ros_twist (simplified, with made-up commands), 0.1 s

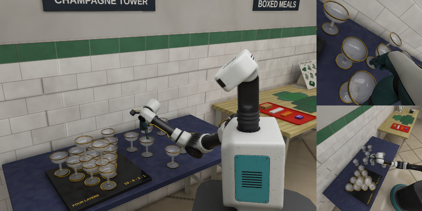R 548 -568 152, 0 0 -100, 56 -83 0, 96, tips 15 -12 123, 21 105 125, 4 107 125, -13 107 122, -28 104 102. Base. Camera 96 794 825, 25 -91 -33, -97 -26 0

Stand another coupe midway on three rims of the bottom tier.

twist: {linear: {x: -0.015, y: -0.054, z: -0.063}, angular: {x: 0.00, y: 0.00, z: 0.00}}
gripper: {position: 0.096}
thumb: {thumb_x: 0.000, thumb_y: 0.000, thumb_z: 0.000}
index: {index_x: 0.000, index_y: 0.000, index_z: 0.000}
middle: {middle_x: 0.000, middle_y: 0.000, middle_z: 0.000}
ring: {ring_x: 0.000, ring_y: 0.000, ring_z: 0.000}
little: {little_x: 0.000, little_y: 0.000, little_z: 0.000}
cmd_vel: {linear: {x: 0.000, y: 0.000}, angular: {z: 0.00}}
